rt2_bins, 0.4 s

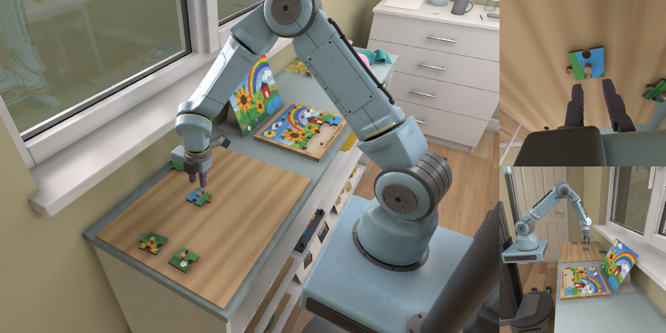R 547 61 870, 0 -1 -100, 100 1 0, 25. Base. Camera 72 604 1504, 40 -67 -63, -86 -51 0

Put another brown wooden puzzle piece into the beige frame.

0 129 131 117 128 128 128 167 128 128 128
